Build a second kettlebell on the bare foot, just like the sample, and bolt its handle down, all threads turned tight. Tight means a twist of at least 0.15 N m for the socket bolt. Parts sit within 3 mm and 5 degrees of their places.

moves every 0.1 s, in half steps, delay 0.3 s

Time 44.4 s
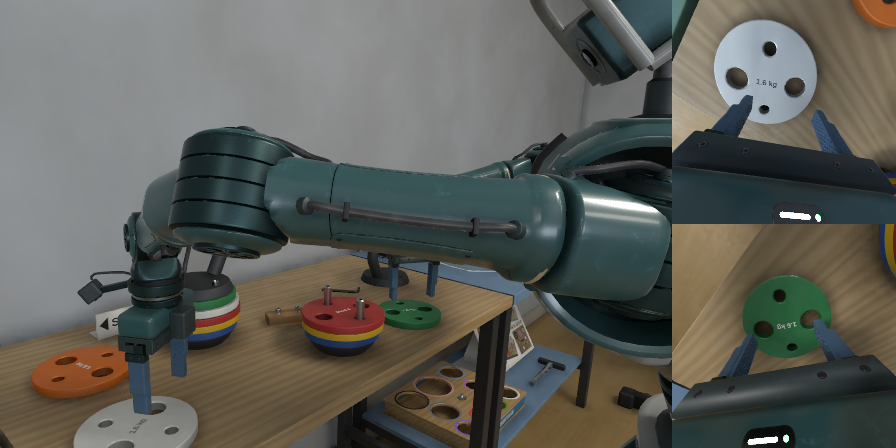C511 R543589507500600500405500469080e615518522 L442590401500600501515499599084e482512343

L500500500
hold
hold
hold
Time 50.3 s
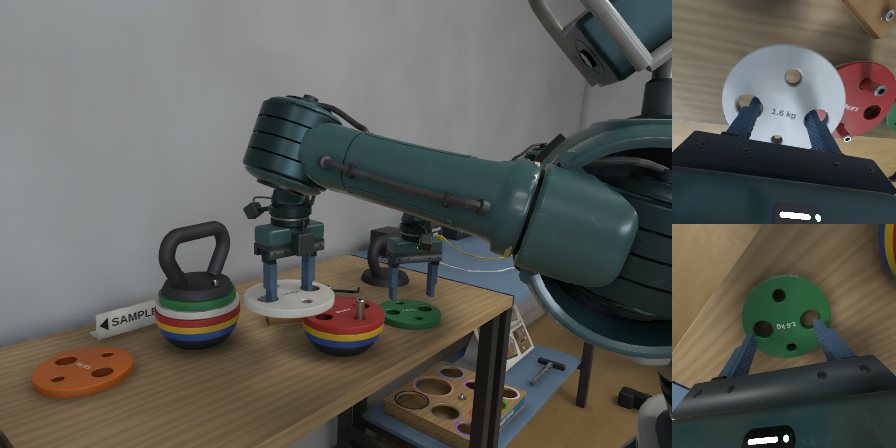C511 R543589507500600500405500469080e615518522 L482572448500600500574500567063e490504375

L551496546
L558492554e529502553
L562490559e536500557
L561490556e539498556
L553488550e536500548
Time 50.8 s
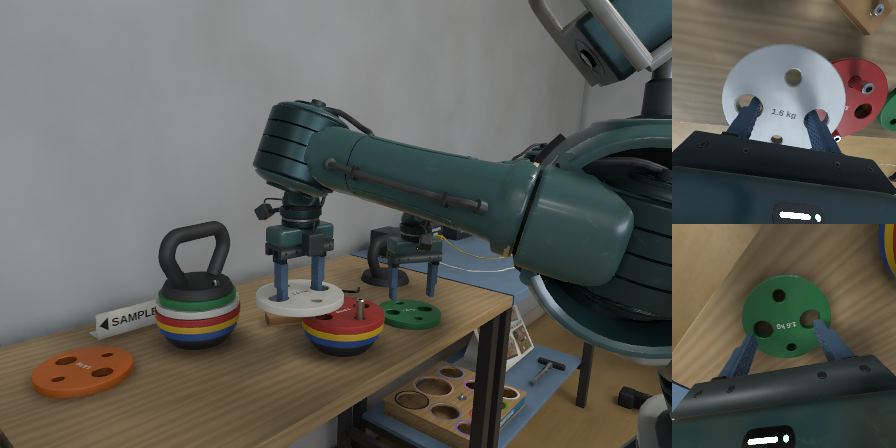C511 R543589507500600500405500469080e615518522 L487573454500600500575500566063e493505380

L544488541e533500541
L534490531e527502532
L525492522e520502523
L512498511e510502512
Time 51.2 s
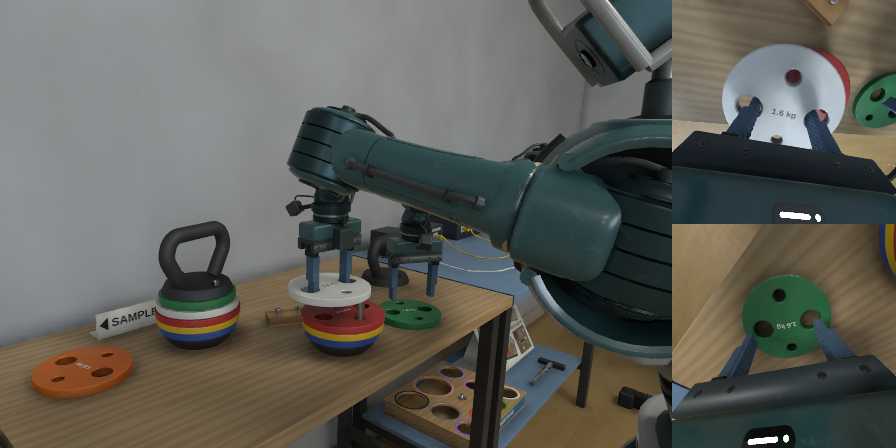C511 R543589507500600500405500469080e615518522 L499573466500600500575500566063e501506391

L504504502e502504505
L501506498e499506502
L501504498e499504502
L500500500e500500500
